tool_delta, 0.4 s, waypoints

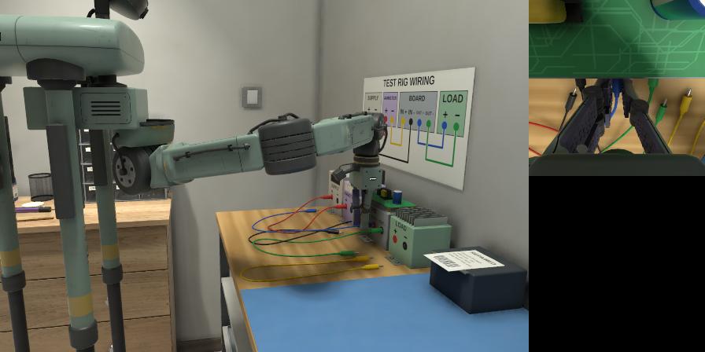R 256 316 997, -1 100 0, 19 0 -98, 11. Base. Camera 1194, 0 19 98, 100 0 0

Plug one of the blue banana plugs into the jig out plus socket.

R511500500501501500489 B500500500
